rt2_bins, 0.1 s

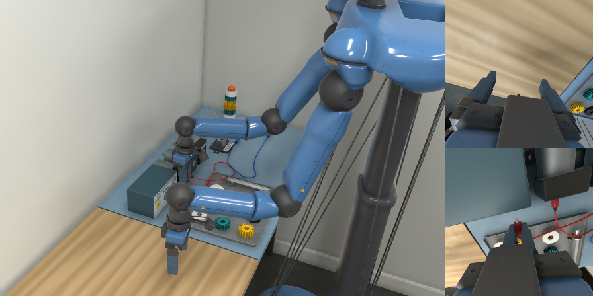R 556 -35 949, -1 -1 -100, -23 -97 1, 14. L 455 404 981, 0 0 -100, 0 -100 0, 94. Base. Camera 182 1439 2012, 14 -84 -52, -98 -20 7

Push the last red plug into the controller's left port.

0 128 128 118 127 129 131 255 128 128 128 128 128 128 0 128 128 128
